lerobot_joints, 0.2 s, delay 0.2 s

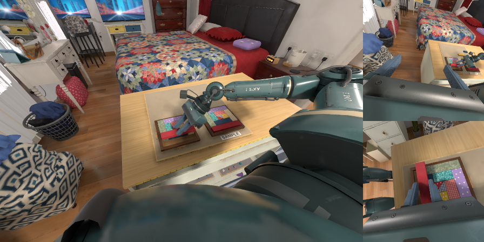R joints 86 76 -101 121 -69 44 -47, 389 -190 873, 14 65 -74, 98 -21 0, 27. L joints 32 77 63 142 -59 105 42, 222 295 1209, 85 -29 -45, -33 -94 -1, 110. Torso joints 329. Base. Head -30 46. Camera 99 -40 1258, 60 -35 -72, -50 -87 0
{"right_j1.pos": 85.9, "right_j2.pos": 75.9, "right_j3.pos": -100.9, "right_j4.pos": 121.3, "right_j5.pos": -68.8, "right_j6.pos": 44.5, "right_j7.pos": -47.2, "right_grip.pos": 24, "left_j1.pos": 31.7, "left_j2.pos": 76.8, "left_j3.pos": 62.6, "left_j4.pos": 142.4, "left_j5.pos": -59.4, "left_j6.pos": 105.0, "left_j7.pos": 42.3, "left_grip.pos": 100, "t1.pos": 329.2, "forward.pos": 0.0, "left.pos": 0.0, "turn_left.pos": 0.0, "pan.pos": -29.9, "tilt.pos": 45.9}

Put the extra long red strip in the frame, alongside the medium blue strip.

{"right_j1.pos": 84.9, "right_j2.pos": 77.8, "right_j3.pos": -101.4, "right_j4.pos": 124.6, "right_j5.pos": -70.9, "right_j6.pos": 43.2, "right_j7.pos": -45.6, "right_grip.pos": 0, "left_j1.pos": 31.7, "left_j2.pos": 76.8, "left_j3.pos": 62.6, "left_j4.pos": 142.5, "left_j5.pos": -59.4, "left_j6.pos": 105.0, "left_j7.pos": 42.3, "left_grip.pos": 100, "t1.pos": 329.3, "forward.pos": -0.1, "left.pos": -0.1, "turn_left.pos": 0.0, "pan.pos": -29.8, "tilt.pos": 45.8}
